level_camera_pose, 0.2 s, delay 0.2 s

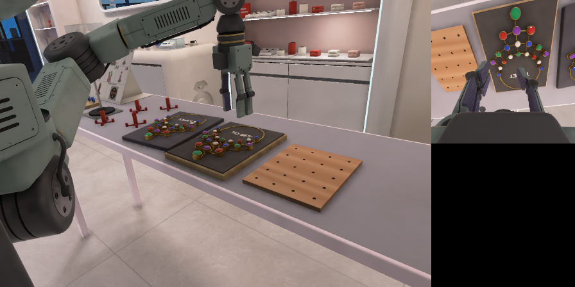R 32 211 697, 0 100 0, -61 0 79, 55. Base. Camera 346, -3 40 91, 100 9 0
R508553424500600500439500579055 B500500500

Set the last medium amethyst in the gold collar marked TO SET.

R498543430500600500439500579109
